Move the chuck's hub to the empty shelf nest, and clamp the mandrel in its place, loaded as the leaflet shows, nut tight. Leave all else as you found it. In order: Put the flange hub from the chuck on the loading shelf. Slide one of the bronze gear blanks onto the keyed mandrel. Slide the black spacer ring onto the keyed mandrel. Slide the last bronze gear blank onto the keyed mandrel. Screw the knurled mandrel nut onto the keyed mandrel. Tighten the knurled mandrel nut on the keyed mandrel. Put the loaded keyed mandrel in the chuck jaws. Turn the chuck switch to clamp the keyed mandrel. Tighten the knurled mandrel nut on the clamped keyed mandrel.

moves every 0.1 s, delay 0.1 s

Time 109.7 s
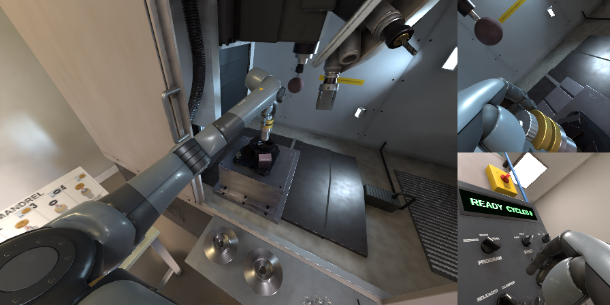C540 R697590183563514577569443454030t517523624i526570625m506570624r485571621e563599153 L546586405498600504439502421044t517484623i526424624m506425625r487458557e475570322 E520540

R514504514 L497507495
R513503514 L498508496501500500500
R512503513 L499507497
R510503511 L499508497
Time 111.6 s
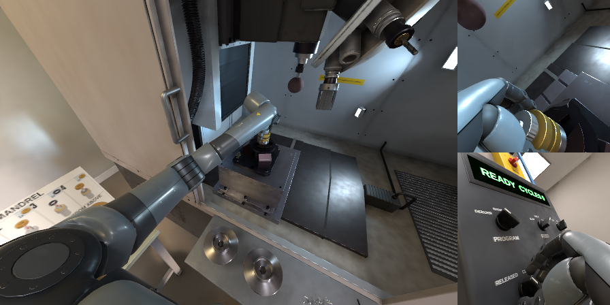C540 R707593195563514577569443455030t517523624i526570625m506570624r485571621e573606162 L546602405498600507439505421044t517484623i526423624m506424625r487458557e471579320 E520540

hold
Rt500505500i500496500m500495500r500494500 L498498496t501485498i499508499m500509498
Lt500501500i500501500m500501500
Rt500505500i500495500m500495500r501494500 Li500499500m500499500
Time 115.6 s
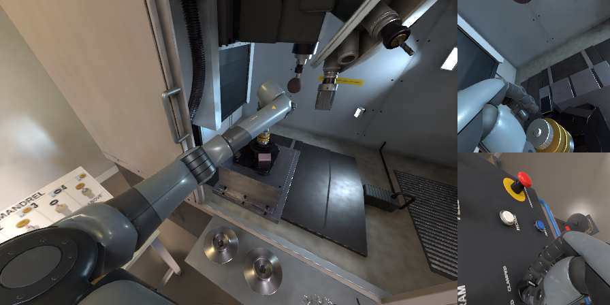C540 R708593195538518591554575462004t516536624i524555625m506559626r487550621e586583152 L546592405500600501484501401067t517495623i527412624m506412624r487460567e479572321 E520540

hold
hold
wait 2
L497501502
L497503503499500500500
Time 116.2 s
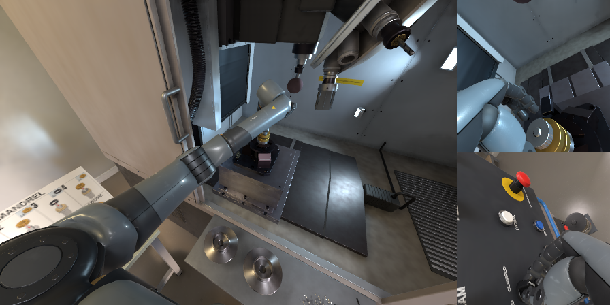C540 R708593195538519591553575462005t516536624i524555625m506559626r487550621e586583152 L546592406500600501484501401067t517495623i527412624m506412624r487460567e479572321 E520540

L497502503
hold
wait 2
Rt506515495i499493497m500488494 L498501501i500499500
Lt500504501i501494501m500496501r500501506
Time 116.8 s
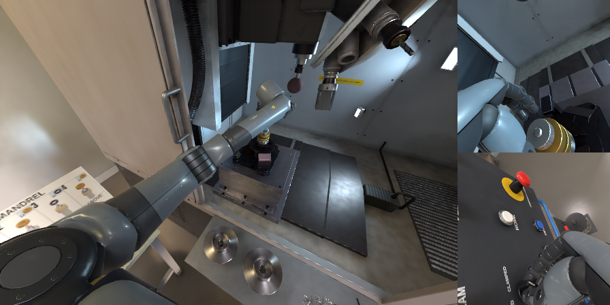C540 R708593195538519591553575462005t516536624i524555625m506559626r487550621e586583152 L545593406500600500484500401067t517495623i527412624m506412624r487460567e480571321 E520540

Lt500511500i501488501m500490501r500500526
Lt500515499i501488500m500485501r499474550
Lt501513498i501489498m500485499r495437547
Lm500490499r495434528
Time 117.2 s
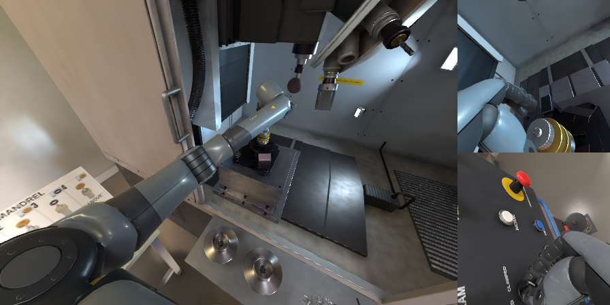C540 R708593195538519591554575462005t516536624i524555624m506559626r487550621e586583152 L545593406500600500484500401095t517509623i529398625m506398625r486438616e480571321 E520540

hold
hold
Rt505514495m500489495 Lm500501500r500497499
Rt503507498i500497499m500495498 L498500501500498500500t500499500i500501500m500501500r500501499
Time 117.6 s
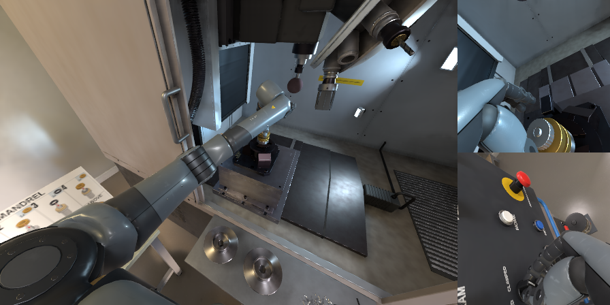C540 R708593195538519591554575462005t516536624i524555624m506559626r487550621e586583152 L545593406500600500484500401096t517512622i529394624m506393625r482394622e480571321 E520540

R496499500t500499500i500501500m500499500 L499500501500495500500t500494502i500503501m500502500r500504499
R490499488m500501500r500501500 L500500501500494500500t500496501i500504501m500505500
R484497474t500498500i500501500m500501500r500502500 L499500501500495500500t499492502i500505501m500501500r500505500
R481492461t500498500i500501500m500501499r500503500 L498500500500495500500t500489502i500507501m500502500
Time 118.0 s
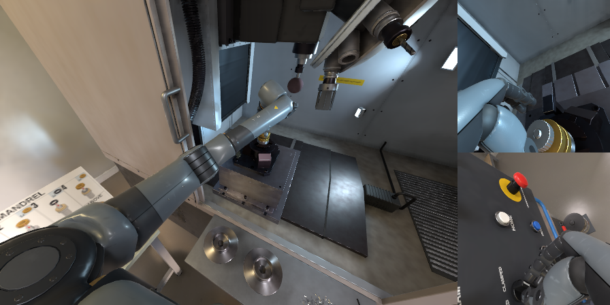C540 R705593191537519591553576462008t516535624i524557625m506561626r487551620e585583151 L546593406499600500490500400094t517508623i529398625m506397625r482398621e481570320 E520540

R483489456t500495500i501506500m500504499r499508500 L500499498501494500500t500496500m500504500r500505500
R488490462t500491500i501511500m500508499r499512500e491501496 L502500499501494500500t500499499i500503500m500505500
R492493473m500506499r499510500 L502501500500495500500t500500499i500503500m500505500r500505500
R497497486r499510500 L502501501500495500500i500503499m500505500
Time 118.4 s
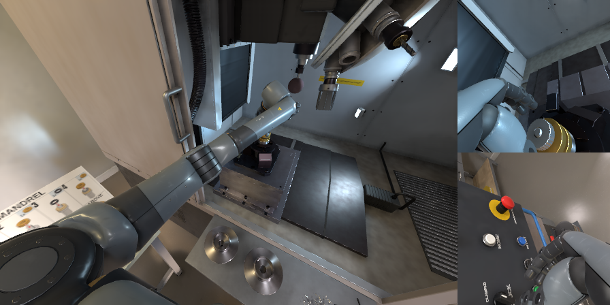C540 R699588175538519591554576462020t516529624i525564625m506566625r486560620e579583148 L547593407500600500499500400083t517502624i528404625m506400625r483403621e484569320 E520540

L501501502500495500500t500495500i500503500m500505500r500505500
L500500501500495500500i500503500m500505500
R499499500r500502501 L501500500500494500500t500495500i500505500m500505500r501505500
L501500500500494500500m500505500
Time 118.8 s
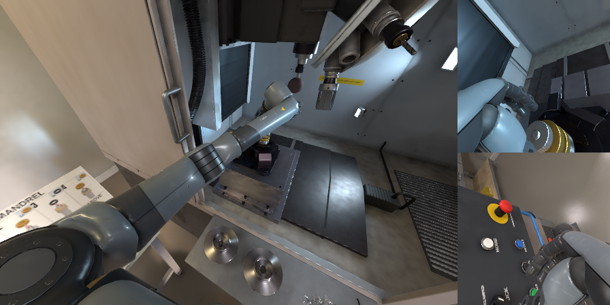C540 R698588173537519591554576462026t516525624i525568625m506568625r486568620e578583147 L547593407500600500507500400074t517498624i528408625m506406624r483408621e486568319 E520540

L501500500500495500500t500496500i500504500m500505500r501506500
L501500500500495500500t500496500i500504500m500505500
L501501500500495500500t500496500i500505500m500505500r500505500
L501501500500495500500t500496500m500505500
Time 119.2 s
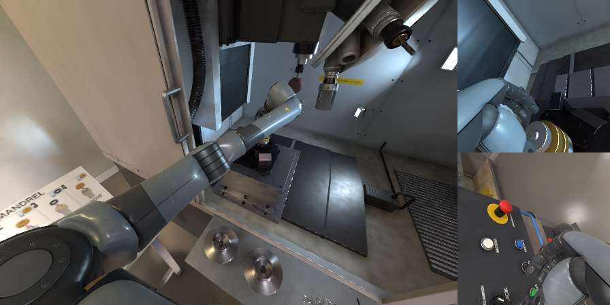C540 R698588173537519591554576462026t516525624i525568625m506568625r486568621e578583147 L547593407500600500516500401063t517493624i527414625m506413624r484415621e490565318 E520540

L501500500500494500500t500498500i500501500m500501500r500504500
L501500500500494500500t500493500i500503500m500502500r500504500
L501500500500495500500t499496500i500504500m500504500
Lt500498500i500502500m500501500
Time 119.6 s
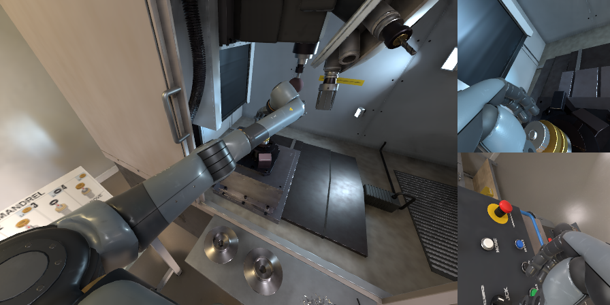C540 R698588173537519591554576462026t516525624i525568625m506568625r486568621e578583147 L548593407500600500525500403054t517487624i527418625m506416625r484419621e494562316 E520540

Lt500493500i500505500m500504500
L500500500t500500499i500501500m500501500
Lt500494500i500504500m500503500
Lt500502500i500499500m500501500
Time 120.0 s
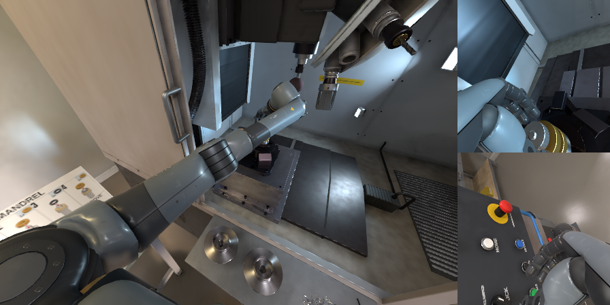C540 R698588173537519591554576462026t516525624i525568625m506568625r486568621e578583147 L548593407500600500525500403048t517485623i526421625m506419625r484420621e494562316 E520540

L500500500t500502500
R500500501
R501501503
hold
hold
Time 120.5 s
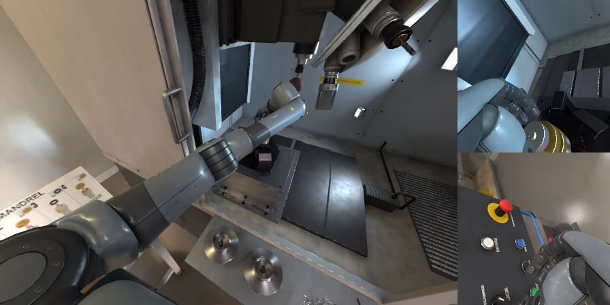C540 R699588174537519591554576462026t516525624i525568625m506568625r486568621e578583148 L548593407500600500525500403050t517486623i527420625m506420625r484420621e494561316 E520540

hold
L503501501t500499500i500501500m500501500r500501500
L505502502t500497500i500503500m500503500r500503500
Lt500495500i500505500m500505500r500505500
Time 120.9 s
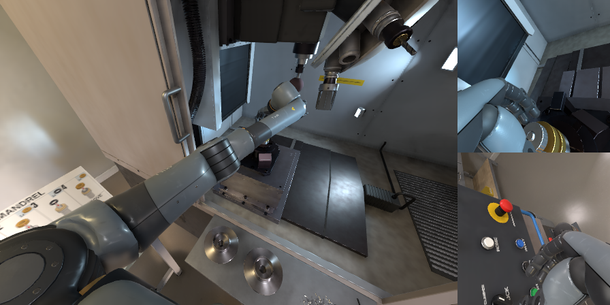C540 R699588174537519591554576462026t516525624i525568625m506568625r486568621e579583148 L549594407500600500525500403050t517486623i527421625m506420625r484420621e495560315 E520540

L501500501t500495500i500505500m500505500r500505500
Lt500496500i500505500m500505500r500505500
Lt500496500i500505500m500505500r500505500
Li499505500m500505500r500505500
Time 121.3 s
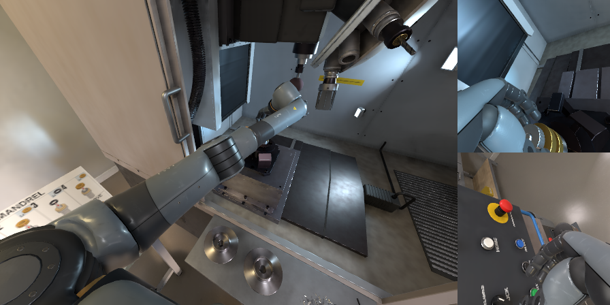C540 R699588174537519591554576462026t516525624i525568625m506568625r486568621e578583148 L549594407500600500525500403039t517481623i526426625m506426625r485426621e498558314 E520540

Lt500497500i499505500m500499500r500505500
Lt500496500i499505500m500499500r500505500
Li499506500r500505500
Lt500496500i499506500r500505500
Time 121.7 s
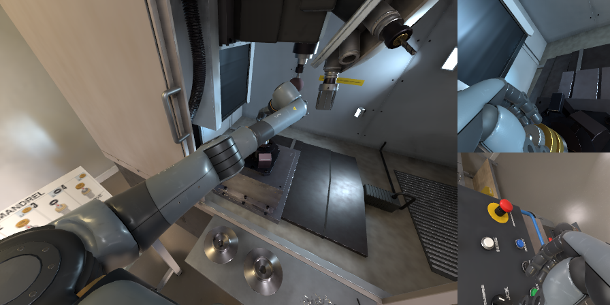C540 R699588174537519591554576462026t516525624i525568625m506568625r486568621e578583148 L549594408500600500525500403031t517477623i525434625m506426625r486433621e497558314 E520540

Lt500496500i499506500r500505500
Lt500499500i499506500r500499500
Lt500495499i500504499m500503499r500501500
Lt501483495i499509496m500506498r500503499
Lt502478493i499511495m500507498
Lr500504499
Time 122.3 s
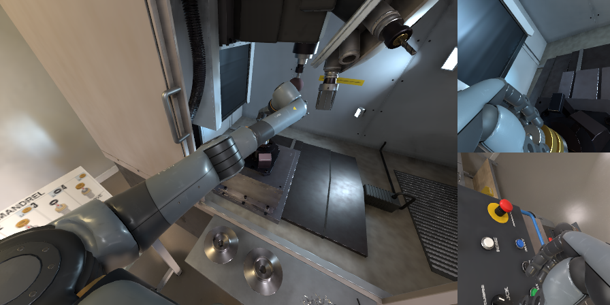C540 R699588174537519591554576462026t516525624i525568625m506568625r486568621e578583148 L549594407500600500525500403024t517473623i525439624m506427624r486435621e497558314 E520540

Lt501479494i499511496m500507498
Lt501480494
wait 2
L500499500500501500500
L500499499500508500500
L500499499500515500500
L499499499500517500500t502477493i499513496m500508498r500505499
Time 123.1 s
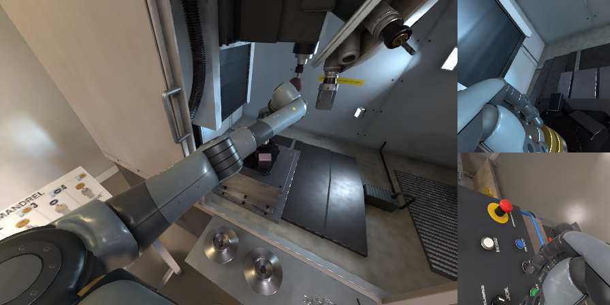C540 R699588174537519591554576462026t516525624i525568625m506568625r486568621e578583148 L549594407500600500520500402024t517473623i525439624m506427624r486435621e495561315 E520540

L499499498500518500500t501474491i499515495m500508498
L498499498500518500500t500472490i499516494m500509498r500505498
L498499499500518499500i499513495r500506498
L498499499500519499500i499511495m500510497
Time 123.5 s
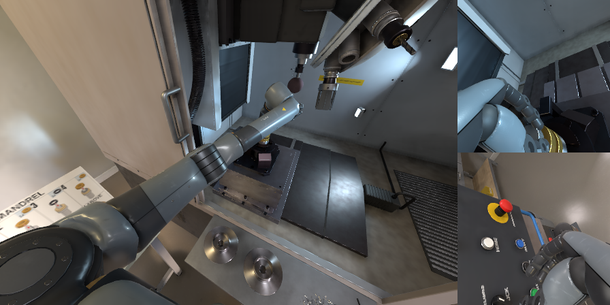C540 R699588174537519591554576462026t516525624i525568625m506568625r486568621e578583147 L550594406499600500493500400018t520470623i524442623m506428624r486435621e486568318 E520540

L497499499500519500500t498475490
L498499499500518500500e486502506
L498498499500518500500
L497498499500518500500t496476490i499510496r500506498
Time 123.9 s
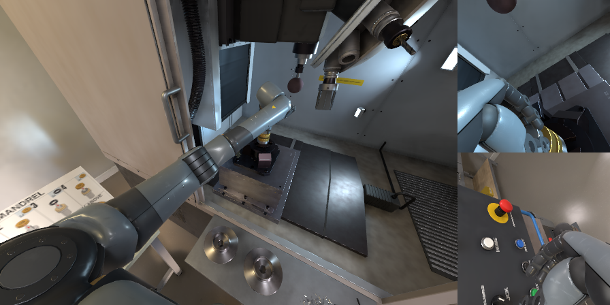C540 R699588174537519591554576462026t516525624i525568625m506568625r486568621e578583148 L550594406500600500463500407016t522469622i524443623m506428624r486436621e479572321 E520540

L497498500500517500500t494478491m500510497
R499499500 L497498500500517500500
L497498500500517500500
L497498500500516500500t492478491
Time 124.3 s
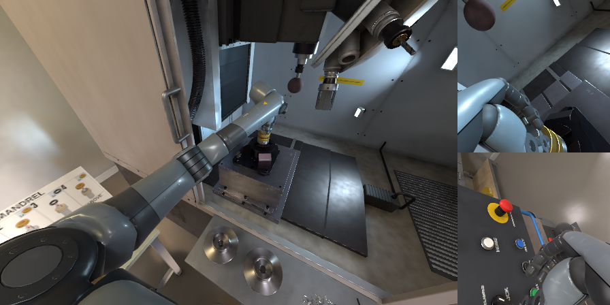C540 R699588174537519591554576462026t516525624i525568625m506568625r486568621e578583148 L549594405500600501444500417015t523468622i524443623m506429624r486437620e477572322 E520540

L497498500499515500500
L497498500499514500500
L497498501500514500500t490479491
L497498501500515500500
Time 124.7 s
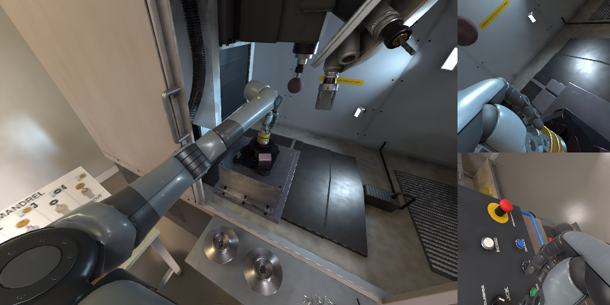C540 R699588174537519591554576462026t516525624i525568625m506568625r486568621e578583148 L549594404500600500427500431014t523467622i524443623m506430624r486437620e476570322 E520540

L497498500500516500500t497475490i499515495m500509498r500502500
L495498502501515500500
L495498503500514499500m500509498
L495499504500513500500t497479491i499507497m500510497
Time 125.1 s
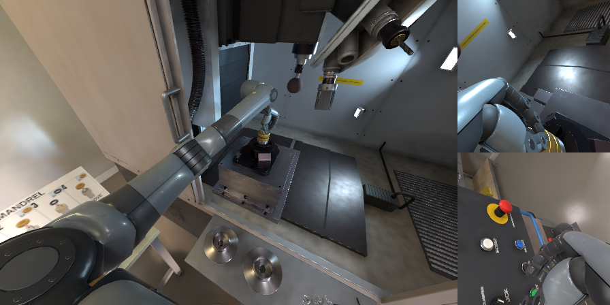C540 R699588174537519591553576462026t516525624i525568625m506568625r486568621e578583148 L549594404500600500414500449004t523462621i524452621m506431624r486436621e476567324 E520540

L495499504500511500500t497480491i499508497r500505498
L495499504500506500500m500510497
R499499502 L494499504t496482492i499509496m500510497
Li499510495r500504499
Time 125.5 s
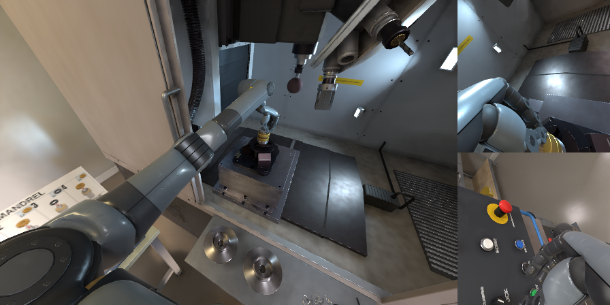C540 R699588174537519591553576462026t516525624i525568625m506568625r486568621e578583148 L548594404500600500407500463000t525457620i524451622m506433624r486437621e478563324 E520540

R498498502 L495499505i499511495m500511497
Lt496482492i499512495
Lt496482491
Lt498482492m500511496
